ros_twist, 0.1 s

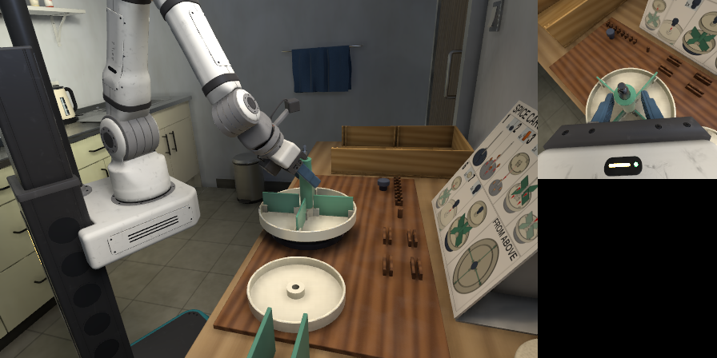R 283 -388 144, 65 -15 -74, -23 -97 -1, 48. Base. Camera -226 -860 428, 60 71 -38, 74 -67 -8

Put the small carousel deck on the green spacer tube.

twist: {linear: {x: -0.015, y: 0.012, z: 0.071}, angular: {x: 0.00, y: 0.00, z: 0.00}}
gripper: {position: 0.048}
cmd_vel: {linear: {x: 0.000, y: 0.000}, angular: {z: 0.00}}
